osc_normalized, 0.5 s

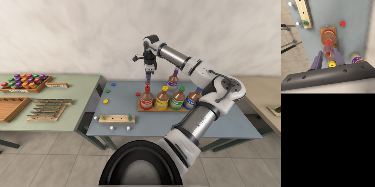R 746 -50 1061, 0 1 -100, 100 5 0, 35. Base. Head 0 48. Camera 249 0 1462, 67 0 -74, 0 -100 0

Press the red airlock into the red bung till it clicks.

[0.007, -0.009, -0.017, 0.000, 0.000, 0.000, 0.52, 0.000, 0.000, 0.000, 0.000, 0.000]
